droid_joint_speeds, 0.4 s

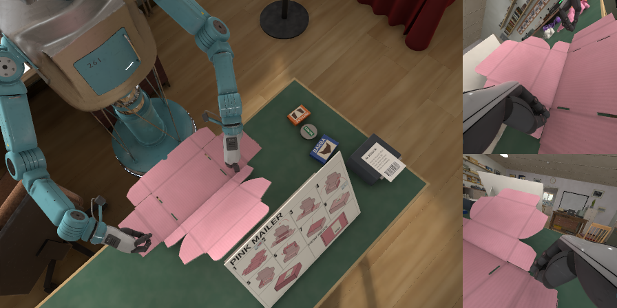R joints 37 35 -16 75 68 -49 0, 626 -286 855, 15 50 -85, 98 5 20, 0, tips 12 44 121, 22 48 125, 3 52 126. L joints 59 17 -50 68 49 -53 -7, 638 74 840, 9 -5 -99, -76 64 -10, 0, tips 12 -44 121, 23 -48 125, 3 -51 126. Torso joints 288. Base. Camera 997 -142 1949, -33 20 -92, 68 72 -9

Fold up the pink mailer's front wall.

[-0.43, 0.02, 0.31, 0.37, 0.20, 0.12, 0.48, 1.00, 0.000, 0.000, 0.000, 0.002, 0.000, 0.000, 0.000, 0.000, 0.000, 0.17, -0.45, -0.13, -0.50, 0.50, -0.15, -0.93, 1.00, 0.000, 0.000, 0.000, 0.000, 0.000, 0.000, 0.000, 0.000, 0.000, 0.000, 0.000, 0.000, 0.000]
